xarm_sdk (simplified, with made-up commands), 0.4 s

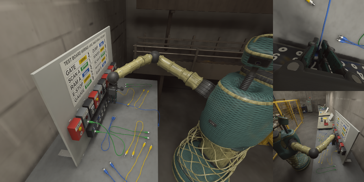R 751 -540 100, 6 -3 -100, 54 84 1, 12. Base. Camera 969 321 831, -37 -72 -58, -90 44 2
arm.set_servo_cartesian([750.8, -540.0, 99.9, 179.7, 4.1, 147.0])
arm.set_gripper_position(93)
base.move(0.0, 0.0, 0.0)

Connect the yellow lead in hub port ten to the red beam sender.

arm.set_servo_cartesian([750.3, -539.5, 100.5, 179.7, 4.1, 147.0])
arm.set_gripper_position(260)
